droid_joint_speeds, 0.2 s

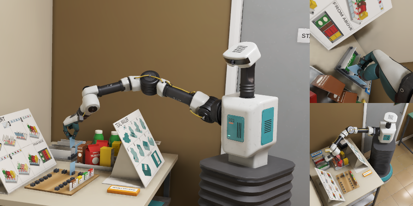R joints -30 115 55 -93 48 -144, 411 -747 981, -27 -25 -93, 59 -81 5, 0, tips 15 40 123, 24 54 125, 6 54 125, -10 43 56, -22 41 51. Torso joints 286. Base. Camera 1573 1006 1470, -70 -70 -14, -72 70 5

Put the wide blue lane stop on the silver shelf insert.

[0.01, -0.02, 0.01, -0.09, -0.01, -0.02, 1.00, 0.000, 0.000, 0.000, -0.005, -0.007, -0.001, 0.000, 0.000, 0.000, 0.000, 0.000, 0.000, -0.002, 0.005, 0.000, 0.000, 0.000, 0.000, 0.00]
